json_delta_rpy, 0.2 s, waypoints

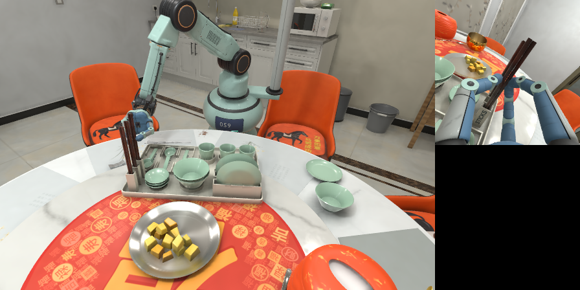R 569 -226 192, 96 27 2, 27 -96 0, 8, tips 0 -18 147, 6 6 144, -6 6 144. Base. Camera 1139 129 569, -83 -14 -54, -18 98 2

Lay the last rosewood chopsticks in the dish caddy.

{"arm": {"position": {"x": 0.0, "y": 0.0, "z": 2.0}, "grip": 0.08, "thumb": {"thumb_x": 0.0, "thumb_y": -3.0, "thumb_z": 0.0}, "index": {"index_x": 3.0, "index_y": 1.0, "index_z": 0.0}, "middle": {"middle_x": -3.0, "middle_y": 1.0, "middle_z": 0.0}}, "base": {"forward": 0.1, "left": 0.3, "turn_left": 0.0}}
